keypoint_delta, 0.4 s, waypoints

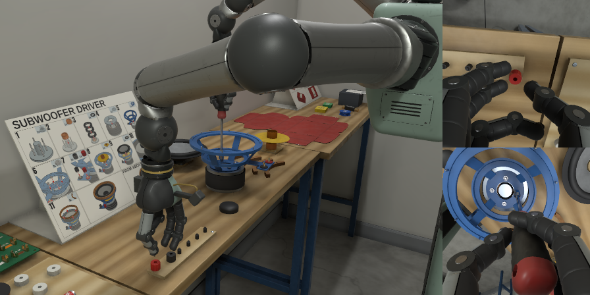R 16 282 1227, 6 100 3, -52 0 86, 24, tips 0 -12 146, 23 1 143, 0 30 151, -23 3 140. L -108 458 748, 1 100 -1, -48 0 -88, 18, tips 0 18 145, 23 -15 147, 0 -17 146, -23 20 108. Base. Camera 1380, 1 32 95, 100 -3 0

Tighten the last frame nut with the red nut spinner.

R496502509470501496537500475t500505498i500499500m500495499r500498499 L500500501502500503498500495t500500500i500500500m500500500r500500500 B500500500
